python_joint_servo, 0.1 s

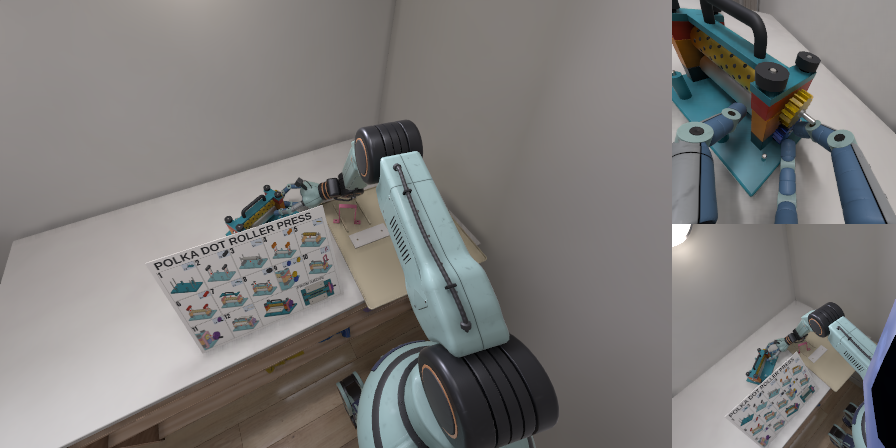R joints 11 64 80 93 62 -42, 645 85 42, 44 80 -40, 80 -55 -24, 46, tips 0 -56 149, 14 13 147, -11 13 146. Torso joints 290. Base. Head -26 54. Camera 37 178 732, 53 -25 -81, -44 -90 0
arm.servo_j([0.199, 1.115, 1.396, 1.625, 1.085, -0.740])
arm.gripper.move(0.046)
arm.move_thumb(0.000, -0.056, 0.149)
arm.move_index(0.014, 0.013, 0.147)
arm.move_middle(-0.011, 0.013, 0.146)
torso.move(0.290)
base.move(0.000, 0.000, 0.000)
head.move(-0.452, 0.948)

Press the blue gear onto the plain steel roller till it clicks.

arm.servo_j([0.198, 1.119, 1.392, 1.625, 1.087, -0.740])
arm.gripper.move(0.051)
arm.move_thumb(0.000, -0.063, 0.148)
arm.move_index(0.014, 0.012, 0.147)
arm.move_middle(-0.014, 0.014, 0.147)
